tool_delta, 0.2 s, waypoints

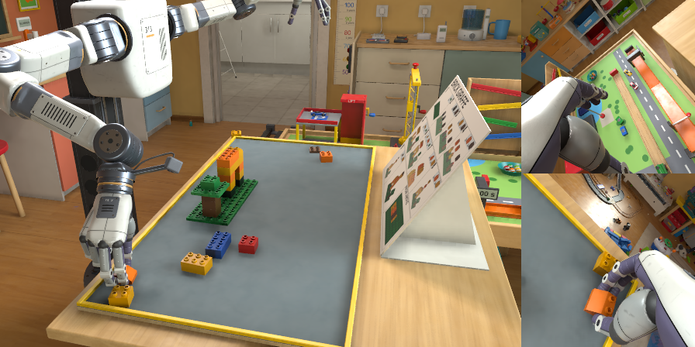R -249 492 696, 0 100 0, -6 0 -100, 25, tips 15 25 124, 24 66 125, 7 66 125, -9 40 61, -21 39 55. L 154 179 1655, 0 100 0, -97 0 25, 96, tips 15 12 123, 21 -106 124, 4 -106 125, -13 -107 122, -28 -104 102. Camera 517, -1 40 91, 100 1 0

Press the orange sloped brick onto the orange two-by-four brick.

R501500498500500500485t503533487i498484494m499484493r500500497l500500498 L500500500
